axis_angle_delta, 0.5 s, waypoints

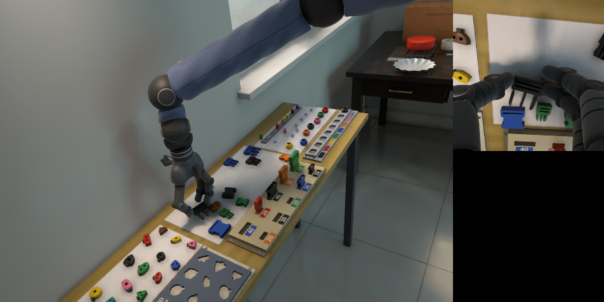R 887 -144 44, 2 -1 -100, -2 -100 1, 40, tips 0 -32 176, 15 28 177, -15 33 178. Base. Camera 303 388 691, 53 -66 -53, -83 -54 -16

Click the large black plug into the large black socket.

position: -3.4 -12.4 0.9; rotation: 0.01 0.01 -1.00 45.0; gripper: 2.6; thumb: 0.0 0.4 -0.1; index: 0.0 0.0 0.0; middle: 0.0 -0.5 -0.1
base: 0.0 0.0 0.1
